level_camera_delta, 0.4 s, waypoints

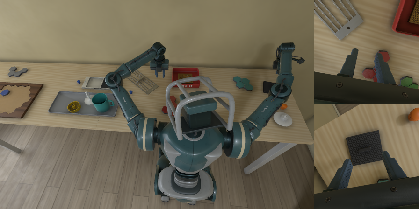R 744 823 784, 25 96 -9, -33 0 -95, 60. L -20 790 795, 0 100 3, 99 0 -10, 34. Base. Camera 954, -4 81 58, 100 5 0

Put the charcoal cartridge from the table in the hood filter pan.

R513574506500501500500 L500500500500500500500 B500500500
